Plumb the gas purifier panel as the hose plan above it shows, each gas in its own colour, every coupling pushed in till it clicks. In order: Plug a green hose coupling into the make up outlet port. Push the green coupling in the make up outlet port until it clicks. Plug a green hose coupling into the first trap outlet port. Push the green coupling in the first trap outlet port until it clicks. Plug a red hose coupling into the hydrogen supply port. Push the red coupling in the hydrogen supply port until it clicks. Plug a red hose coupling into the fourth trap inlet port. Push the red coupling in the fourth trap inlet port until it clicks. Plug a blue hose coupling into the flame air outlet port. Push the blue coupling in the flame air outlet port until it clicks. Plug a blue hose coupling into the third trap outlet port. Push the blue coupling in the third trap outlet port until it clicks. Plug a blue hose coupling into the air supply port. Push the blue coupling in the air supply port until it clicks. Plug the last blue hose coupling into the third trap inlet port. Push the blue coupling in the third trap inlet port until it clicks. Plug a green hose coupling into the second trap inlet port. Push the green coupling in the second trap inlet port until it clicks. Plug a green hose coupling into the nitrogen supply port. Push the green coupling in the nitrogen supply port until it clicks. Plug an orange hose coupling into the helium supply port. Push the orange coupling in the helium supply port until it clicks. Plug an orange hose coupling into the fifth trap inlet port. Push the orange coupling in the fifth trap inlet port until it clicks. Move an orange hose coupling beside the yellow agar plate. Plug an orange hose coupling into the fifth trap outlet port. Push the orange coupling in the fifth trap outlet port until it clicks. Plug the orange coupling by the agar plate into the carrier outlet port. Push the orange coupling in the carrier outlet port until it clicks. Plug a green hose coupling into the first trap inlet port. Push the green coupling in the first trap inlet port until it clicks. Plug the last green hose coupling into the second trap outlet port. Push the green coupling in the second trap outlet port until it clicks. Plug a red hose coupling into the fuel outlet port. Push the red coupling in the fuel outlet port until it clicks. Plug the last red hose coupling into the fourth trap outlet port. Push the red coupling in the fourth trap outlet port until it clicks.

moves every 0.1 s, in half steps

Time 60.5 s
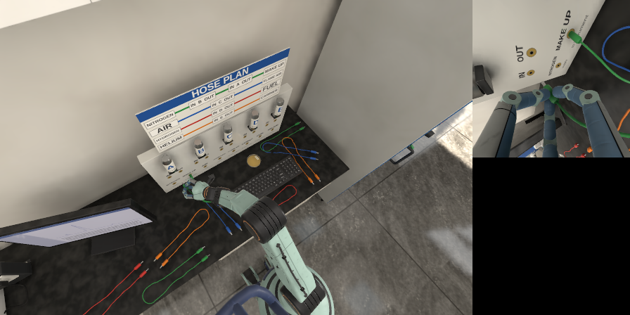C562 R438760347424553537513568428009t500489643i513504643m487504643e520657284

R490498544486526514500i487499494
R486504542490522510500
R486506536494516506500
R488508526496508504500
R492506514
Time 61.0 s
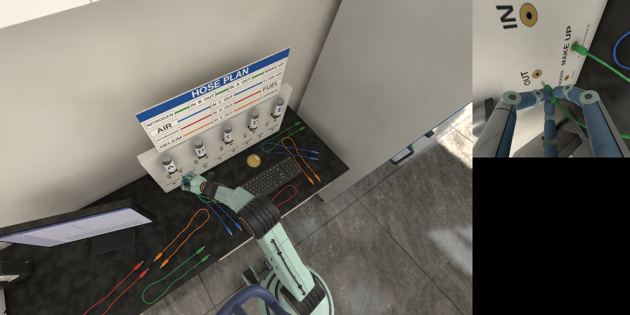C562 R435762357426551544497563422009t500489643i512504644m487504644e518662288

R496502506
R498500502
hold
hold
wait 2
R500498510502500502500t500503498i484497491m516497491
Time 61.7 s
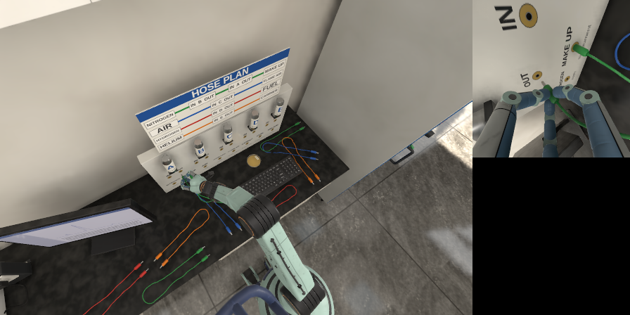C562 R435762357426551544497563422009t500489643i512504644m487504644e517663288

R498498518i483497491m517497491
R496498516502502502500
R496500512
R494500508m517496491
R496500506
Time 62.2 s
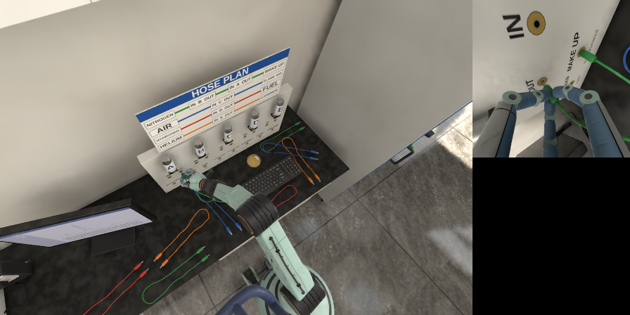C562 R434761361426549546495564423008t500490642i512504643m487504643e517664290

R498500504
R498500504
Ri482497491
Rt500501500
Rm518497490
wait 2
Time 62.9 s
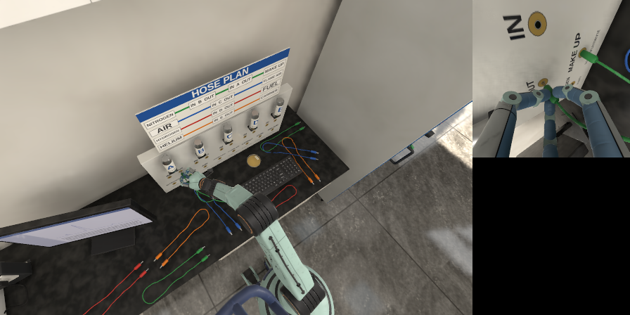C562 R433761362426549546495564423008t500490642i512504644m487504643e516665290

R500500502i482498490
R498500504
R494500506
R492500508
R492502512
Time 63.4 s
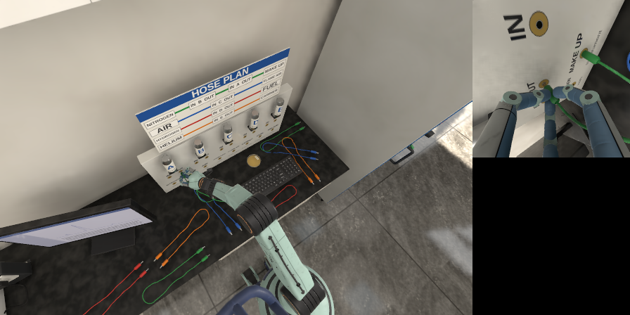C562 R433761363426549545496564423008t500491642i512505643m488505643e516665291

R492502512500500500500
Ri482496490
hold
hold
R498502502i490498495m510498495
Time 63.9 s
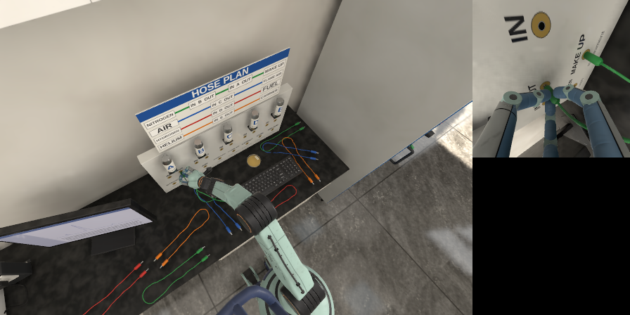C562 R432762364426549545496564423008t500491642i512505643m488505643e516666291

R500502498i499500500m501500500
R502500496t500499500i501501500m499500500
R506500492
R514496480
R520494472
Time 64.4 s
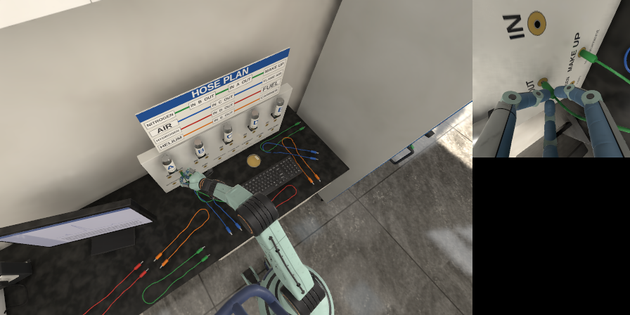C562 R434761361426549545495564423011t500490642i514506644m486505644e517664290

R514496480t500497501i500500501m501501500
Rt500494503i502502502m499503502
R500500500t500492503i503503502m498503502
Rt500497504i499501502m500501503
Rm502500502
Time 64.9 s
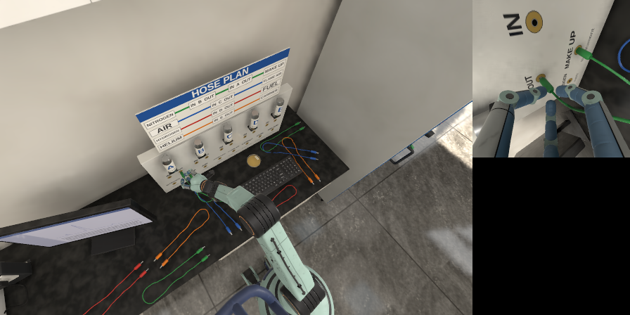C562 R435761359426549545496564423018t500483646i515508646m485508646e518663289

Rm503499501
Rt500505500i496498500m505498500
Rt500505500i496498500m505497500
Rt500505500i496498500m505497500
Rt500505500i496498500m505497500
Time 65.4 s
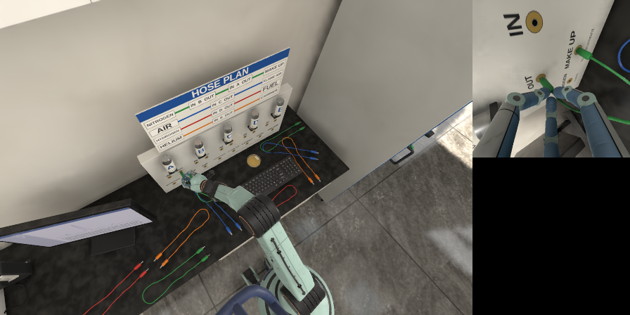C562 R435761359426549545496564423006t500489647i510506647m491505647e518663289

Rt500505500i496497500m505497500
Rt500505500i496497500m505497500
Rt500505500i495497500m506497499
Rt500506499i494497499m507496498
Rt500507499i493496499m507496498
